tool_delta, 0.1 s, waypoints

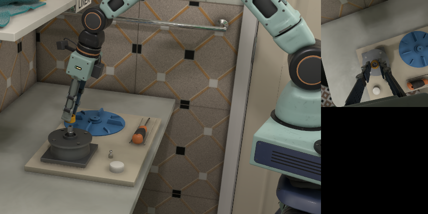R -211 595 1372, -26 96 6, 22 -1 98, 28. Base. Camera 752, 3 38 92, 100 -7 0

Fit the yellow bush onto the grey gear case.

R494499516500500500472 B500500500
